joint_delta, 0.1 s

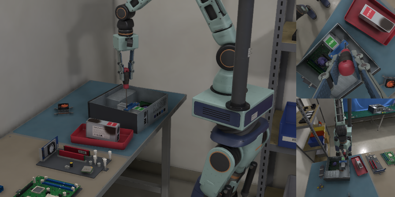R joints -20 22 -8 107 5 51 31, 479 109 258, 0 1 -100, 37 93 1, 29. Torso joints 436. Base. Camera -775 1574 945, 56 -73 -38, -79 -61 0

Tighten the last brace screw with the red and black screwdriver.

R447505439506523491771491 B500500500
